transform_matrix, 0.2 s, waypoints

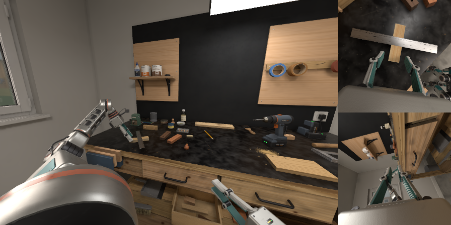R 514 299 25, 10 100 0, 0 0 -100, 20. L 312 871 39, 48 -7 -88, -15 -99 0, 70. Camera 202 82 372, 46 86 -21, 88 -47 0
right matrix: 0.995 -0.005 0.097 0.514 -0.097 0.001 0.995 0.299 -0.005 -1.000 0.001 0.025; gripper: 0.020
left matrix: 0.865 -0.153 0.478 0.312 -0.134 -0.988 -0.073 0.871 0.483 -0.001 -0.876 0.039; gripper: 0.070

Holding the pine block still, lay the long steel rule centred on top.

right matrix: 0.995 -0.005 0.098 0.514 -0.098 0.001 0.995 0.299 -0.005 -1.000 0.001 0.025
left matrix: 0.865 -0.152 0.478 0.299 -0.133 -0.988 -0.073 0.872 0.483 -0.001 -0.875 0.076
